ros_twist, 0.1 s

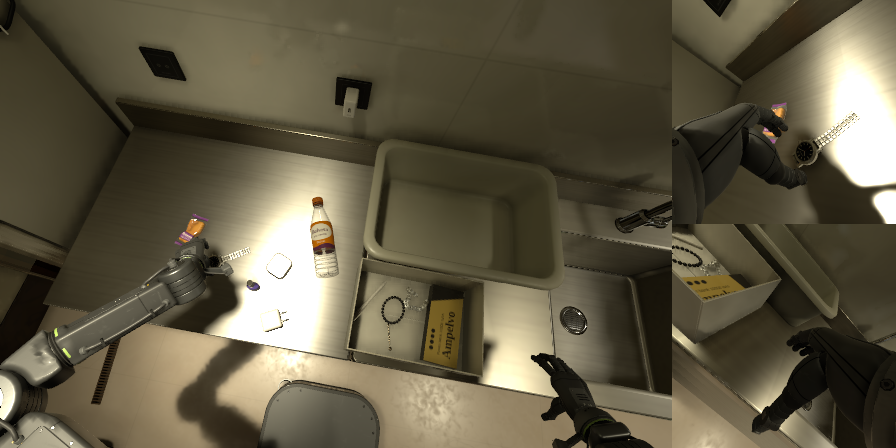R 356 -426 913, 0 0 -100, 100 10 0, 81, tips 13 -18 100, 18 96 101, 4 96 102, -11 96 99, -24 94 81. L 504 378 864, -1 0 -100, -84 -54 1, 59, tips 13 -3 105, 20 -75 105, 5 -75 105, -9 -34 56, -18 -32 50. Base. Camera 333 52 1666, 38 2 -92, 17 -98 5

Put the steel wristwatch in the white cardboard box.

right_twist: {linear: {x: 0.000, y: 0.000, z: 0.000}, angular: {x: 0.00, y: 0.00, z: 0.00}}
right_gripper: {position: 0.081}
right_thumb: {thumb_x: 0.000, thumb_y: 0.000, thumb_z: 0.000}
right_index: {index_x: 0.000, index_y: 0.000, index_z: 0.000}
right_middle: {middle_x: 0.000, middle_y: 0.000, middle_z: 0.000}
right_ring: {ring_x: 0.000, ring_y: 0.000, ring_z: 0.000}
right_little: {little_x: 0.000, little_y: 0.000, little_z: 0.000}
left_twist: {linear: {x: 0.000, y: 0.000, z: 0.000}, angular: {x: 0.00, y: 0.00, z: 0.00}}
left_gripper: {position: 0.059}
left_thumb: {thumb_x: 0.000, thumb_y: 0.000, thumb_z: 0.000}
left_index: {index_x: 0.000, index_y: 0.000, index_z: 0.000}
left_middle: {middle_x: 0.000, middle_y: 0.000, middle_z: 0.000}
left_ring: {ring_x: 0.000, ring_y: 0.000, ring_z: 0.000}
left_little: {little_x: 0.000, little_y: 0.000, little_z: 0.000}
cmd_vel: {linear: {x: 0.000, y: 0.000}, angular: {z: 0.00}}
